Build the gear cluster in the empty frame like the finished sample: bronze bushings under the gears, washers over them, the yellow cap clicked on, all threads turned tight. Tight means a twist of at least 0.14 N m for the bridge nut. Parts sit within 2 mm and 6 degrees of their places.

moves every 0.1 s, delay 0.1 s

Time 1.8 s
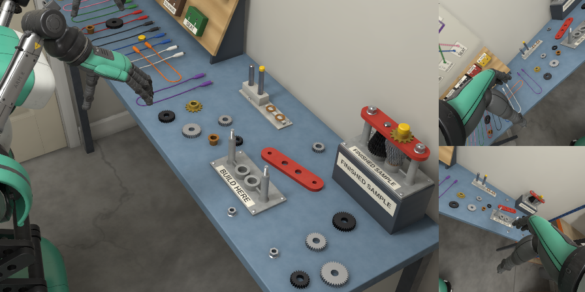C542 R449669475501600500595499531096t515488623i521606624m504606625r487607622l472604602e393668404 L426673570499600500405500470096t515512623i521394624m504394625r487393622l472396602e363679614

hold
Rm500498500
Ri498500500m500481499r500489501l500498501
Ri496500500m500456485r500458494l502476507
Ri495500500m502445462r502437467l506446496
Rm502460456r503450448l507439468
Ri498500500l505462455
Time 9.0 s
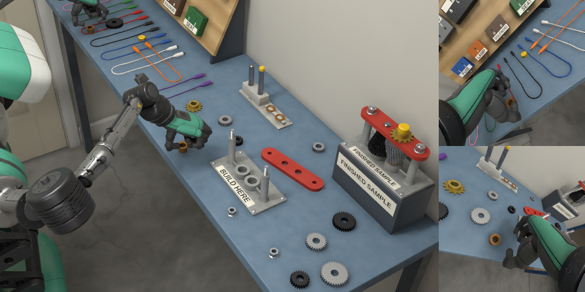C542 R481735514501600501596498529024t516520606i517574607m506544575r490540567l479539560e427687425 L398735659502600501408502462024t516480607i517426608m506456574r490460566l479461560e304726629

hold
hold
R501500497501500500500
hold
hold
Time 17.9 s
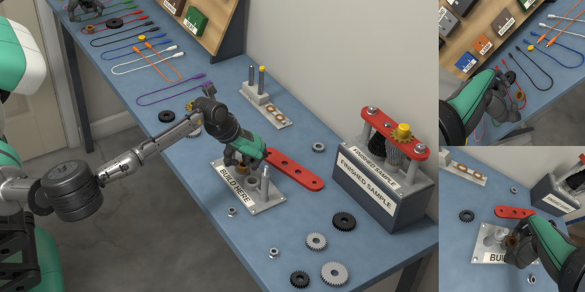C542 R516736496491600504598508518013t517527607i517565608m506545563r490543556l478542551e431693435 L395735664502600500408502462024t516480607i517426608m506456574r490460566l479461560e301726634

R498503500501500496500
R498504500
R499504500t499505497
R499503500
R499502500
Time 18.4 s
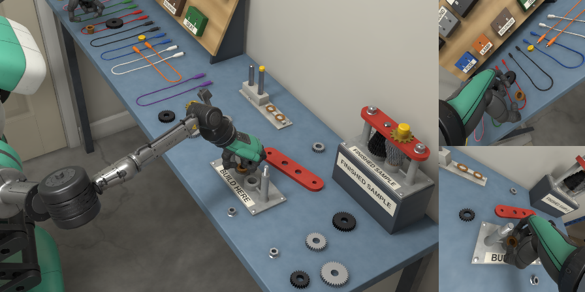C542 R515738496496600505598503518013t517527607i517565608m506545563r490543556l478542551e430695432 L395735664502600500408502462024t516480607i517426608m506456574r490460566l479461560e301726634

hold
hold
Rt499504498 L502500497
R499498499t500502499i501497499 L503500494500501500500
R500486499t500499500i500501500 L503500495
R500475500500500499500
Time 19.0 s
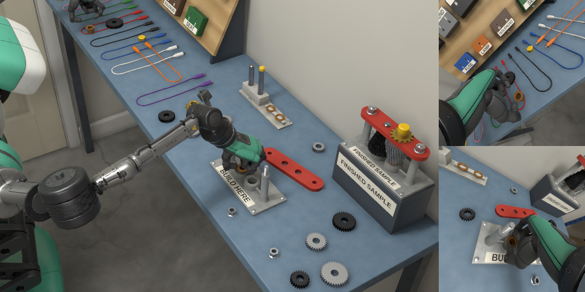C542 R515738496496600505598503518013t516527607i517566608m506545563r490543556l478542551e430695432 L396735664502600500408502462024t516480607i517426608m506456574r490460566l479461560e301726635

R499477501498500497500t500498500i499502500
R499490501495500496500t500494500i499506500m500499504r500499502l500499501
R500499500496500497500t500494500i499507500m500500506r500500504l501498505
R500500500m500500506r500499504l500499503
Rm500500506r500497504l501499505
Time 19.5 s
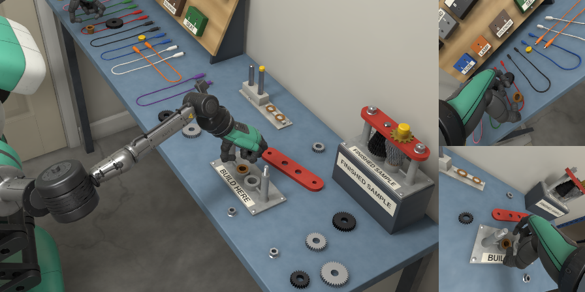C542 R515731496500600500598500518021t517522607i517571608m506544566r490542558l478541553e429692433 L396736663502600500407502463024t516480607i517426608m506456574r490460566l479461560e301726635

Rm500499505r500497504l500499504
Rr500498504
Ri500500499m500500502r500500502l500499502
Rr500500502
Rl501500501 L500504500
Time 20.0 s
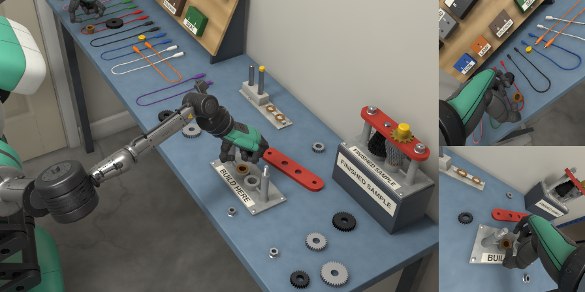C542 R515731496500600500598500518023t517520607i516574608m506543573r490540564l478539559e429692433 L396735663502600500407502463024t516480607i517426608m506456574r490460566l479461560e301726635

L500513500
Rr500501501 L500518500
L499517500
L499511500
L499506500
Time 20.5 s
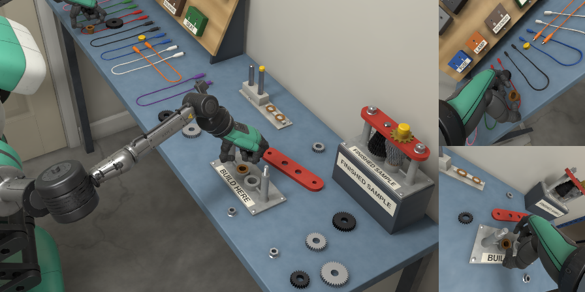C542 R515731496500600500598500518024t517520607i516574607m506544574r490540566l479539560e429692433 L396741663502600500407502463024t516480607i517426608m506456574r490460566l479461560e299727633

L500501500
hold
hold
Lt501494500i501506500
Lt501489500i501511500
Lt500497499i500502499m500500499r500500499l500500499
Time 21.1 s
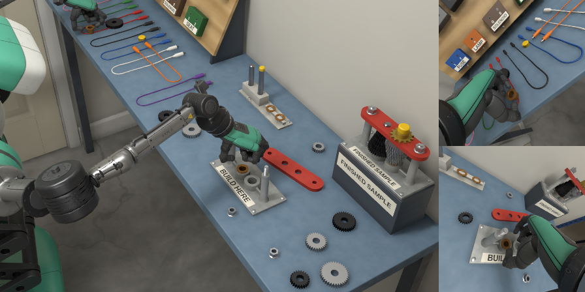C542 R515731496500600500598500518024t517520607i516574607m506544574r490540566l479539560e429692433 L396743663502600500407502463022t517479607i517427608m506456574r490460566l479461560e298727633

Lt500502500i500501500m500500499r499500500l501500500
Li500502499
Lt500500499i501506499m500500499r500500499l500500499
Lt500499500i500502500m500500501r501500500l499500500
Lt500495500i500502501
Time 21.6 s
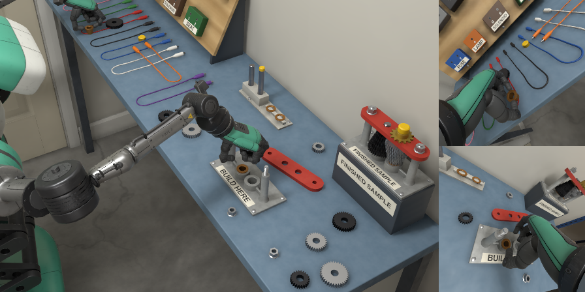C542 R515731496500600500598500518024t517520607i516574607m506544574r490540566l479539560e429692433 L396743663502600500407502463016t517476607i518435607m506456573r490460566l479461559e298727633

Lt500499500i500500501l500500501
Lt500498499i500503499m500500499r499500499l501500500
Lt500497499i500504498m500500497r499500497l501499497
Li501504498
Lt500496499i501506498m500500497r500500497
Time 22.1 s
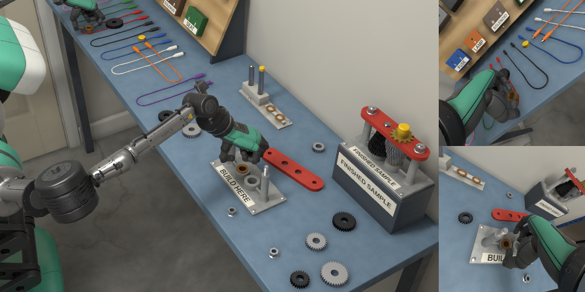C542 R515731496500600500598500518024t517520607i516574607m506544574r490540566l479539560e429692433 L396743663502600500407502463013t517474606i517435608m506457572r490460564l479460558e298727633

Lt500496498i501507497m500500497r500500497l500500498
Lm500500497l500500498
Lt500496498m500500497r500500497l501499498
Lm500500497r500499497l501499498
R500497500 L500499499
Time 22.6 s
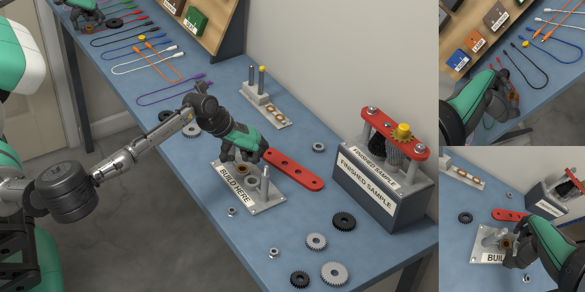C542 R515731496500600500598500518024t517520607i516574607m506544574r490540566l479539560e429692433 L396743663502600500407502463013t517473607i517435608m506456568r490460560l479460555e298727633

R498486500 L503491492500501500500m500500497r500499497l500500498
R495473499 L507483482500503500500
R491461497 L513480467500505501500m500499498r500499498l500499498
R487458495 L518482454500505501500e516495510
R487464494 L521486447500506501500e519495510
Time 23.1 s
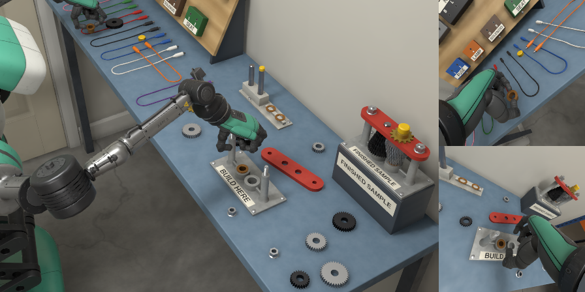C542 R513722496500600500598500518024t517520607i516574607m506544574r490540566l479539560e428689433 L399738656502600500406502466013t517473607i517435608m506456564r490459557l478459552e301725635

R489476495 L522489446500507500500m500499499r500499499
R493487497 L522491446499507501500
L522492446499507501500
L521493446499507501500
L522493446499507500500
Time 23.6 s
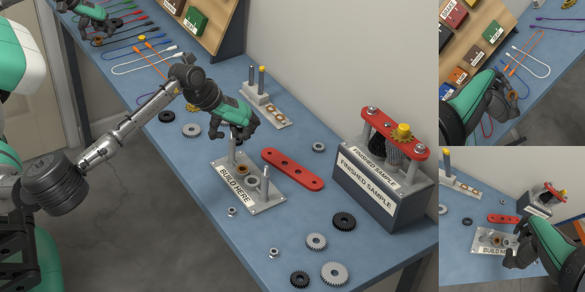C542 R509711494500600500598500518024t517520607i516574607m506544574r490540566l479539560e425686432 L411732627500600500402500478013t517473607i517435608m506455563r490457556l478458551e312721640

L522494446499507500500
R500499500 L521494446499507501500
L521495446499507501500e542481502
L521495446499506500500e543478499
L521495446499506500500e544477496
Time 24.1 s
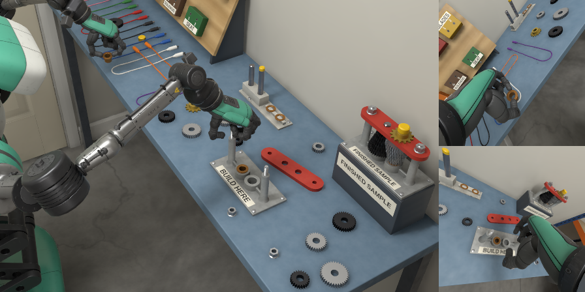C542 R509711494500600500598500518024t517520607i516574607m506544574r490540566l479539560e425686432 L422729599498600500401498490013t517473607i517435608m506455563r490457556l478458551e332712643

L521496445499507501500
L522496445499507501500
L522497445499507500500
L521498446499507500500
L521498446499507500500e544482477
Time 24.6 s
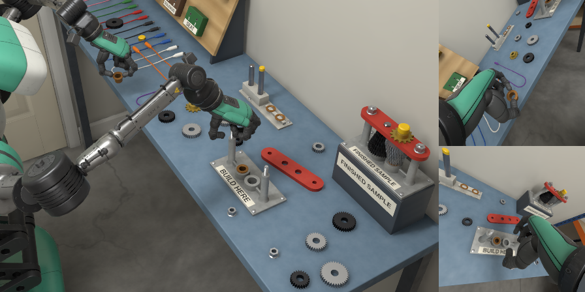C542 R509711494500600500598500518024t517520607i516574607m506544574r490540566l479539560e425686432 L433727572497600499400497501013t517473607i517435608m506455563r490457556l478458551e357702638

L521499446499507500500
L521499446499506500500
L520501448499506500500
L519502453499506500500e534492468
L515504463499505500500e524494475
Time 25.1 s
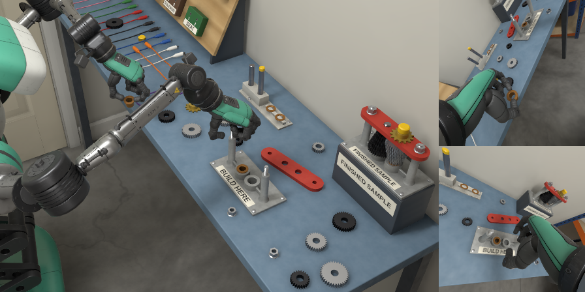C542 R509711494500600500598500518024t517520607i516574607m506544574r490540566l479539560e425686432 L443727547495600499401495511013t517473607i517435608m506455563r490457556l478458551e379694624

L510505474499503500500
L505504487
hold
hold
hold
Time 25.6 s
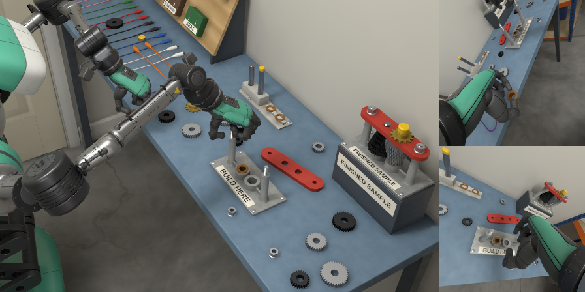C542 R509711494500600500598500518024t517520607i516574607m506544574r490540566l479539560e425686432 L448729535495600498401495516013t517473607i517435608m506455563r490457556l478458551e387693616

hold
hold
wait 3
B501498500
B505491500
B510480500
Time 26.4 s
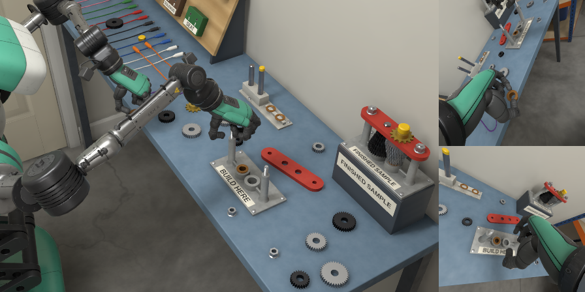C542 R509711493500600500598500518024t517520607i516574607m506544574r490540566l479539560e425686432 L448729535495600498401495516013t517473607i517435608m506455563r490457556l478458551e387693616

L501500498500501500500 B516468500
L502501497 B520458499
B525450499
B528445499
B530440500
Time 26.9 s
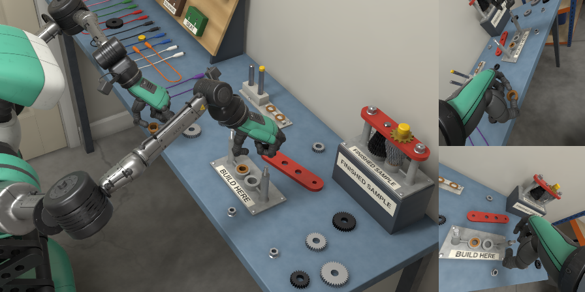C542 R522711480500600500598500518024t517520607i516574607m506544574r490540566l479539560e438686419 L460729522495600498402496517013t517473607i517435608m506455563r490457556l478458551e400693602

B531438499
B531437499
B531439499
B529442500
B526448500
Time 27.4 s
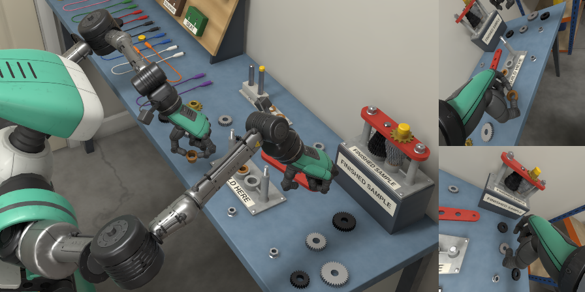C542 R548711452500600500598500518024t517520607i516574607m506544574r490540566l479539560e462686393 L487729494495600498402495518013t517473607i517435608m506455563r490457556l478458551e424693577

B522455499
B518464499
B513474499
B507485500
hold
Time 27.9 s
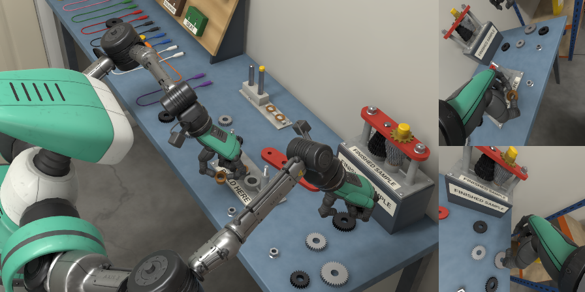C542 R564711436500600501598500517024t517520607i516574607m506544574r490540566l479539560e478686376 L502729478495600498402495518013t517473607i517435608m506455563r490457556l478458551e441693560

hold
L498499502
Lt498496498
hold
hold
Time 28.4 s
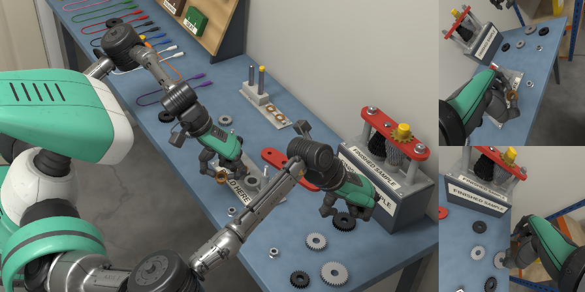C542 R563711436500600500598500518024t517520607i516574607m506544574r490540566l479539560e479686375 L502729478495600498402496518013t517473607i517435608m506455563r490457556l478458551e442693559

hold
hold
hold
hold
L503486502
L508473504
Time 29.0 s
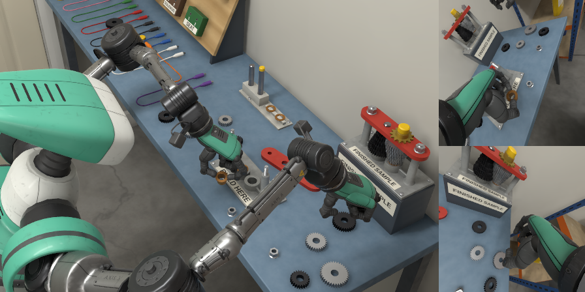C542 R563711436500600500598500517024t517520607i516574607m506544574r490540566l479539560e479686375 L502729478495600498402495518013t516473607i517435608m506455563r490457556l478458551e442693559

L518462509
L528464514500499500500
L536482518e506499492
L538505519e508507495
L528526514e505511501
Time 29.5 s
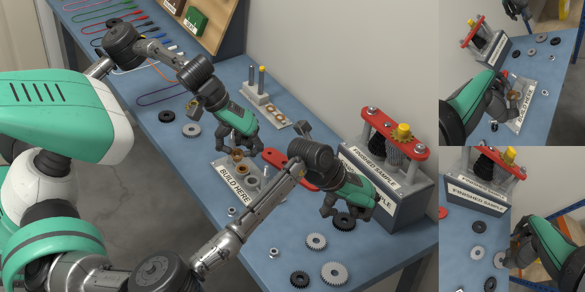C542 R563711436500600500598500517024t517520607i516574607m506544574r490540566l479539560e479685375 L513715483495600498402495517013t516473607i517435608m506455563r490457556l478458551e443691555

L515534508e504514505
L504530503t501496498
L500519501
L499510500
hold
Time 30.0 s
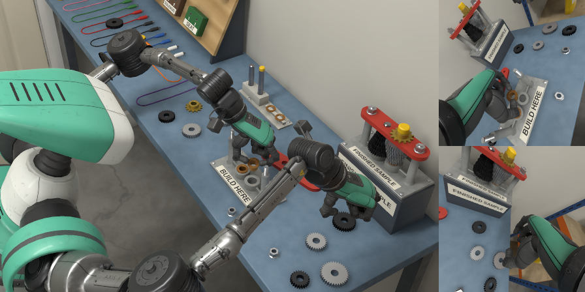C542 R563711436500600500598500517024t517520607i516574607m506544574r490540566l479539560e479685375 L521728488495600498402495517013t516473607i517435608m506455563r490457556l478458551e445696557

hold
hold
hold
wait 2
L500501500498499501500
L500503499495499503500
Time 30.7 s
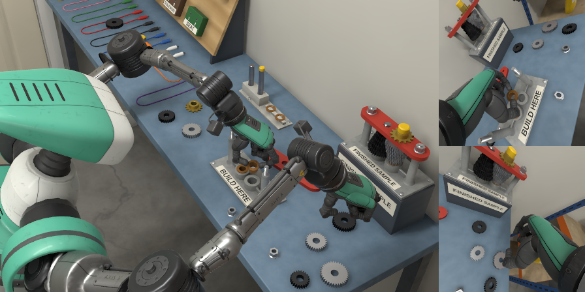C542 R563711436500600500598500517024t517520607i516574607m506544574r490540566l479539560e479685375 L521729488495600498402495517013t517473607i517435608m506455563r490457556l478458551e445697557

L500505499493499504500
L500505499492499504500
L500505499491499505500
L500505499490499506500
L500505500490499506500
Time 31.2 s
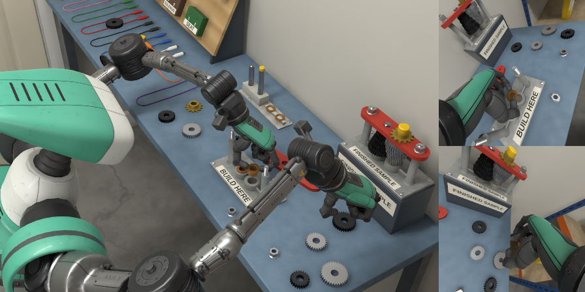C542 R563711436500600500598500517024t517520607i516574607m506544574r490540566l479539560e479685375 L521732487489598486402491516013t517473607i517435608m506455563r490457556l478458551e446701559

L500505500493500504500
L500506500496500502500
L499506499498500501500
L499506499
L499504500499500500500
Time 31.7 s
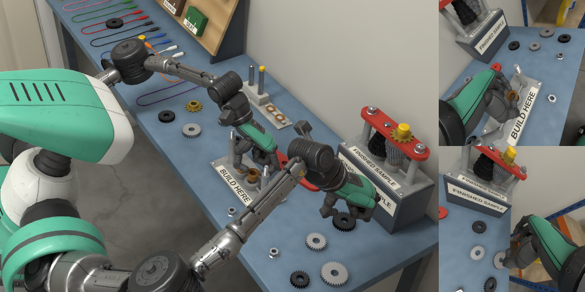C542 R563711436500600500598500517024t517520607i516574607m506544574r490540566l479539560e479685375 L521735486483595475402486516013t517473607i517435608m506455563r490457556l478458551e446705560

L500503500
L501502500
hold
hold
L500500500
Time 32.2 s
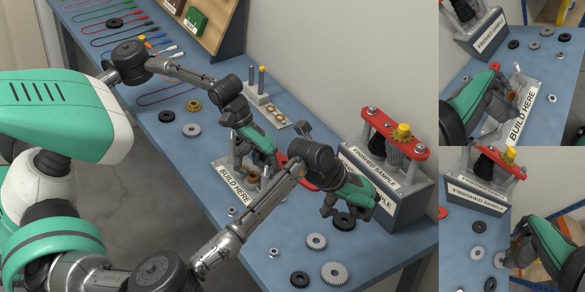C542 R563711436500600500598500517024t517520607i516574607m506544574r490540566l479539560e479685375 L521736486482595475402486517013t517473607i517435608m506455563r490457556l478458551e446706561

L500501500500500498500
L499501500499500497500
L498502500499500495500e495500506
L498503500499500495500
L498503500500500496500
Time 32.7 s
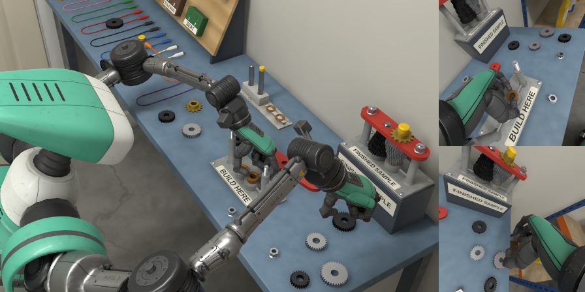C542 R563711436500600500598500517024t517520607i516574607m506544574r490540566l479539560e479685375 L521737486486595474402490517014t517473607i517435608m506455563r490457556l478458551e444707562

L499503500500500497500
L499504500
L499504500
L500502500
hold
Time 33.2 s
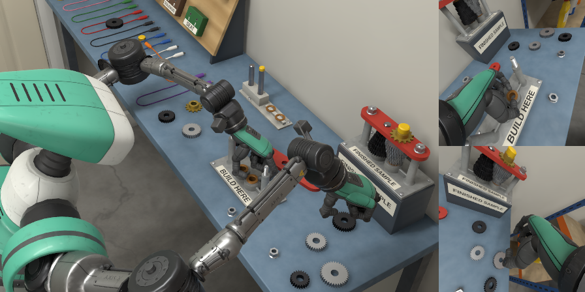C542 R563711436500600500598500517024t517520607i516574607m506544574r490540566l479539560e479686375 L521739486491596474402495517014t517473607i517435608m506455563r490457556l478458551e443707564

hold
hold
Lt500498499i501504499
Lt500499500i500501500
Lt500501500i500499500
Lt500502500i500498500
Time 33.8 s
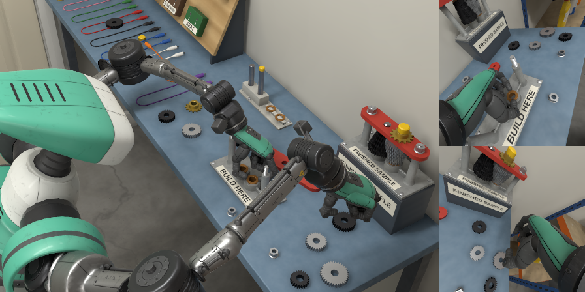C542 R563711436500600500598500517024t517520607i516574607m506544574r490540566l479539560e479686375 L521740486490596474402495517014t517474608i518435608m506455563r490457556l478458551e443708564

Lt500503500i500497500
Lt500507500i499492500m500501505r500502503l500500502
Li499493499m500501506r500502506l500501503
Lt500503499m500500506r500501505l500501503
Lm500500506r500500503l501502505
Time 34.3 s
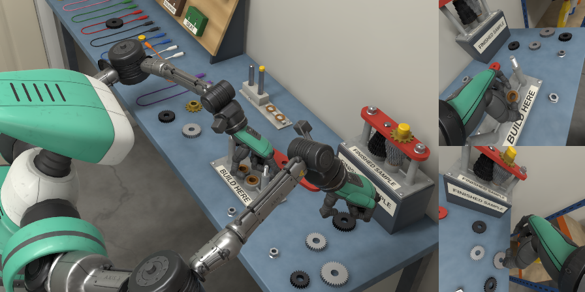C542 R563711436500600500598500517024t517520607i516574607m506544574r490540566l479539560e479686375 L521740486490596474402495517023t517480607i517428608m506456567r490459559l478458553e443707564

Lm500501505r500500502
L499496500m500501504r500500502l500500503
L499490500r500500502l500500502
L500484500r500500502
L500482500r500500502
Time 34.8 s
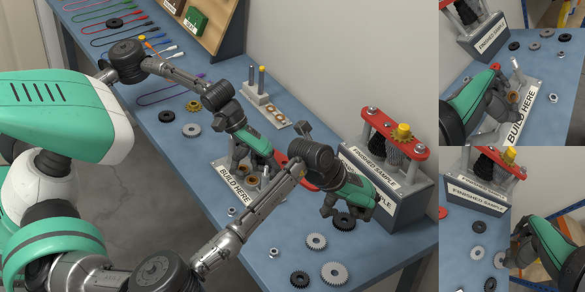C542 R563711436500600500598500517024t517520607i516574607m506544574r490540566l479539560e479686375 L521738486490596474402495517024t517480607i517426607m506457574r490459563l478460558e443707564

L499486500r500500502l500501501
L499493500
hold
L500499500
hold
hold
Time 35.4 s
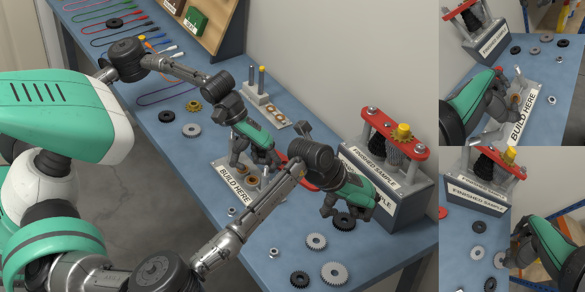C542 R563711436500600500598500517024t517520607i516574607m506544574r490540566l479539560e479686375 L521733486490596474402495517024t517480607i517426607m506457574r490459566l478461560e443705563

hold
Lt500500501i500499502m500500501
Lt501504508i500492510m499499511r499500503l501500501
Lt501515516i501480517m498488533r499499525l501502514
Lt499525515i502475513m498459546r496474551l499490538
Lt499526508i504482506m499446538r496448551l494460546
Lt499516501i504492501m500456516r498437527l491439528
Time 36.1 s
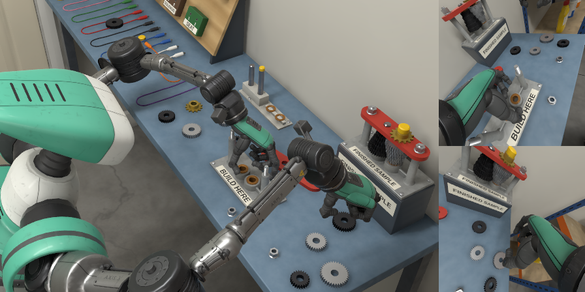C542 R563711436500600500598500517024t517520607i516574607m506544574r490540566l479539560e479686375 L521733486490596474402495517044t518490620i517410623m505452599r490461582l480464569e443705563

Lt499507499i503495499m500473502l492448505
Lt499503499l499474494
Lr501494499l501489495
Li500499500m500498500
hold
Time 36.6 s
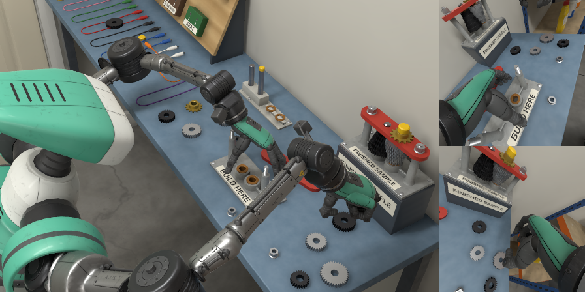C542 R563711436500600500598500517024t517520607i516574607m506544574r490540566l479539560e479686375 L521733486490596474402495517096t516512623i521395624m504395625r487395622l472399604e443705563

hold
hold
L500485501t499495501i500501500m500501500r500501500l500501500e499491498
L500470504t500488502i500506501m500507500r500507500l500505503
L500456511t500483501i500511501m500512500r500512500l500508504
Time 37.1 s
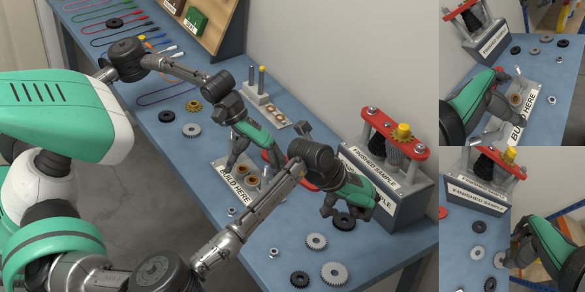C542 R563711436500600500598500517024t517520607i516574607m506544574r490540566l479539560e479686375 L521733486490596474402495517096t515512623i521394624m504394625r488393622l472396602e443704563

L500452520501499499500t500486501i500515501m500512500r500511500
L500454532503499498500t500489500i500512500m500512500r500512500l501507503
L500460540504498498500t500488500i500511500m500512500r500512500l501507503e487485505
L501469548504498498500t500488500i500511500m500512500r500512500l500511502e486488508
L501476552504498498500t500490500i500512500m500512500r500512500l500514501e486493510
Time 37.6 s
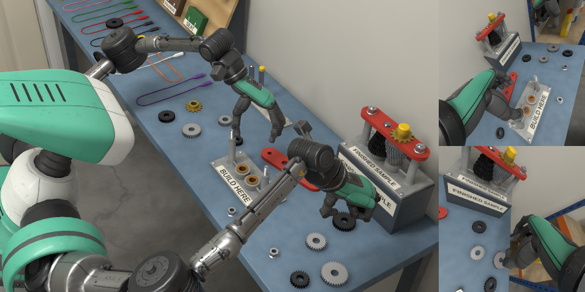C542 R563711436500600500598500517024t517520607i516574607m506544574r490540566l479539560e479686375 L521709498493597476401496515062t515490625i521413625m504412625r488412622l472407608e440696563

L502484555505498498500t500498500i500505500m500507500r500506500l500513500e485499512
L501488556505498498500t500498500i500505500m500505500r500505500l500505500e486501512
L501494557505498498500t500500499i500502500m500501500r500504500l500503500e487503512
L501498557505498498500t500495499i500504499m500501499e486503512
L502502558505498498500t500501500i500501500m500501500
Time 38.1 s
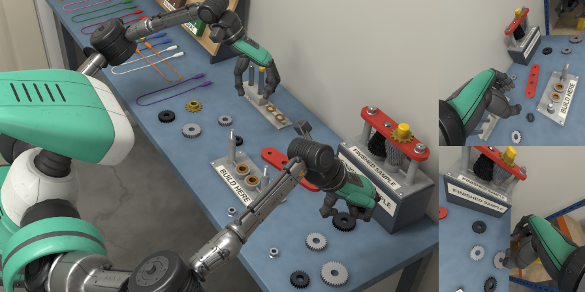C542 R563711436500600500598500517024t517520607i516574607m506544574r490540566l479539560e479686375 L522701526497599484401499511042t515482624i521425626m504424625r488424622l472422609e433695568

L502504558505498497500t500497500i500502500m500502500
L501506557505498497500t500501500i500500501
L501508556506498497500t500497500i500501500m500501500
L501510556505498498500t500501500i500499500e490505507
L501513554505498498500
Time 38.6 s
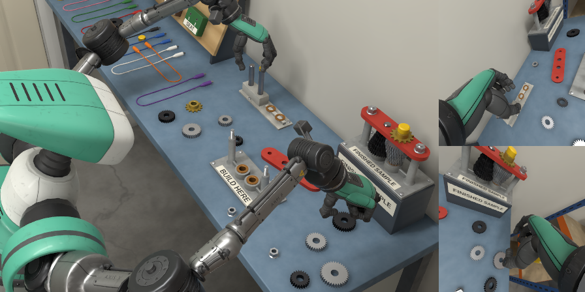C542 R563711436500600500598500517024t517520607i516574607m506544574r490540566l479539560e479685375 L523703553501600491400502509038t515480624i521427626m504426625r488426622l472423609e427699574

L501514549505498498500
L501515541504499498500
L500513529503499498500
L500510517
L500506507
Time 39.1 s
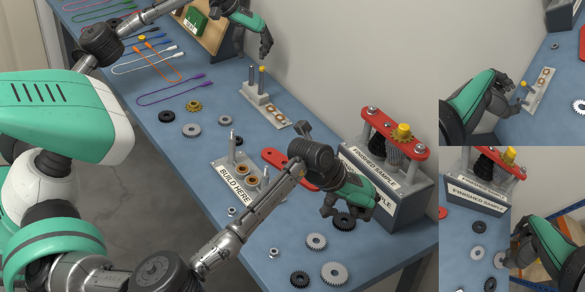C542 R563711436500600500598500517024t517520607i516574607m506544574r490540566l479539560e479686375 L523711578505600499400505506039t515480624i521426626m504426625r488426622l472423609e423703577

hold
hold
hold
hold
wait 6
L500507497t500496500i500505500m500505500r500504500l500505500
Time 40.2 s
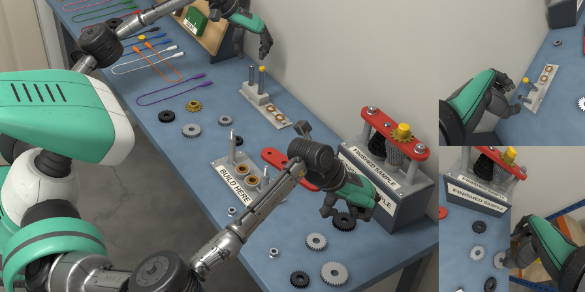C542 R563711436500600500598500517024t517520607i516574607m506544574r490540566l479539560e479686375 L524713580506600500400506506039t515480624i521426626m504426625r488426622l472423609e423704578

L501515494i500503500m500501500
L501522495t500499500m500501500r500502500l500502500
L500522499t500499500i500501500m500501500r500501500l500501500
L499519500t500496499i500504499m500503499e494505504
L499514500t499500500i500501500m499500500
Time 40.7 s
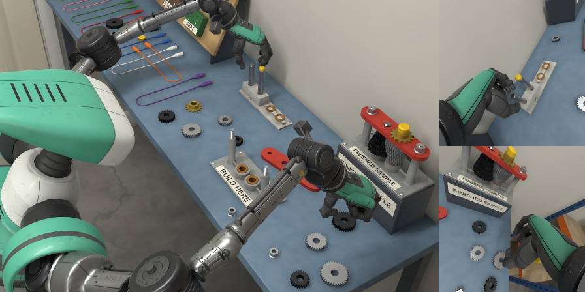C542 R563711436500600500598500517024t517520607i516574607m506544574r490540566l479539560e479686375 L524721579505600500400505506033t515477624i521430625m504429625r488429622l472428609e421707579

L499507499t500496500i500503500m500501500
Lt500500501i500499501
Lt500498500i500501500
Lt500501500i500499500
hold
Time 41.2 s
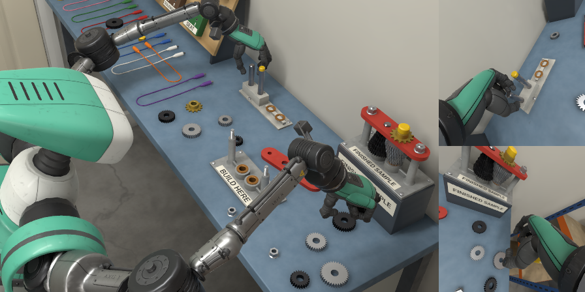C542 R564711436500600500598500517024t517520607i516574607m506544574r490540566l479539560e479685375 L524724579505600500400505506029t515475624i521432626m504430625r488430622l472428609e419708580

L499499500
Lt500498500i500503500m500502500r500503500l500503500
Lt500496500i500506500m500504500r500505500l500505500
Lt500496500m500504500r500505500l500505500
Lt500496500i500506500m500504500r500505500l500505500
Lt500497500i500506500m500504500r500505500l500505500
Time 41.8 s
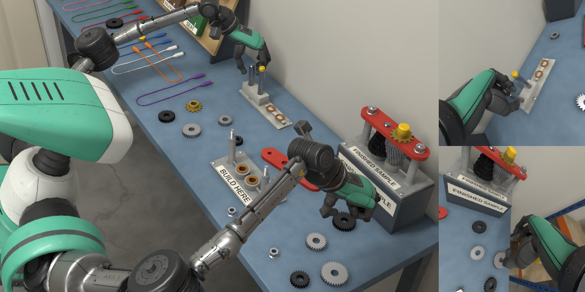C542 R563711436500600500598500517024t517520607i516574607m506544574r490540566l479539560e479685375 L524724579506600500400506506022t515472624i521436626m504434625r488434622l472433609e419708580

Lt500497500i500506500m500504500r500505500l500505500
Lt500497500i500506499m500504500r500505500l501505500
Lt500496500i500506499m500504500r500505500l501505500
Lt500496500i500506500m500504500r500505500l500505500
Lt500501500i500499500m500504500r500505500l500505500
